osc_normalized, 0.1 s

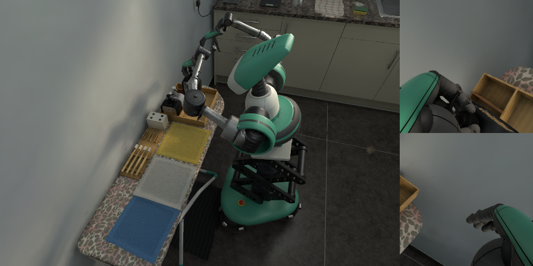R 463 -473 1005, 0 0 -100, 100 1 0, 96, tips 15 -12 123, 21 105 125, 3 106 126, -13 107 122, -28 105 102. L 501 -228 976, 1 3 -100, -89 46 0, 20, tips 16 -29 124, 22 -59 125, 3 -69 125, -12 -63 122, -27 -62 109. Base. Camera 49 923 1903, 23 -61 -76, -95 -30 -5

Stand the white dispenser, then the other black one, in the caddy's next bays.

[0.000, 0.000, 0.000, 0.000, 0.000, 0.000, -1.00, 0.000, 0.000, 0.000, 0.000, 0.000, 0.000, 0.000, 0.000, 0.000, 0.000, 0.000, 0.000, 0.000, 0.000, 0.000, 0.100, -0.002, -0.006, 0.000, 0.000, 0.000, 0.89, 0.000, 0.000, 0.000, 0.000, 0.000, 0.000, 0.000, 0.000, 0.000, 0.000, 0.000, 0.000, 0.000, 0.000, 0.000, 0.000, 0.000, 0.000]
